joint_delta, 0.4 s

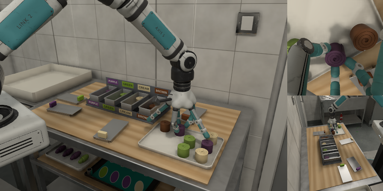R joints 20 42 93 1 45 -33, 603 -195 46, 0 0 -100, 98 21 1, 35, tips 0 -26 147, 112 -37 130, 15 21 147, -15 20 147, -113 -37 129. Torso joints 713. Base. Camera -31 -641 492, 65 65 -39, 70 -71 -2

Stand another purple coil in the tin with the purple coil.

R500477500500523501483t500506498i491503508m496495497r503496497l510503509 B500500500
